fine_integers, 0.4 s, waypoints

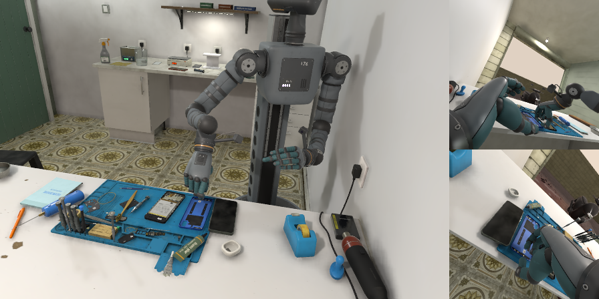R 424 -377 16, 0 0 -100, 94 -34 0, 10, tips 17 28 106, 18 64 107, 7 43 74, -10 40 66, -21 39 60. L 371 -156 116, 4 -99 -14, -80 5 -60, 84, tips 15 2 125, 21 -96 125, 4 -96 125, -12 -97 122, -28 -97 106. Camera 1206 -467 558, -88 17 -43, 16 99 5
42436,-37711,1633,-25650,-18085,40,1020,1710,2842,10613,1767,6392,10724,659,4333,7417,-967,4016,6578,-2091,3867,5955,37068,-15597,11587,9348,-17918,15956,8354,1513,243,12474,2099,-9608,12519,408,-9613,12527,-1244,-9696,12156,-2819,-9726,10594

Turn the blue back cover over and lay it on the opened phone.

42415,-37621,-154,-25646,-18086,48,1023,1708,2864,10616,1767,6480,10737,624,4401,7385,-964,4015,6660,-2094,3872,5910,37006,-15615,11598,9407,-17879,15920,8349,1526,275,12470,2094,-9614,12516,408,-9647,12527,-1249,-9731,12160,-2807,-9699,10623
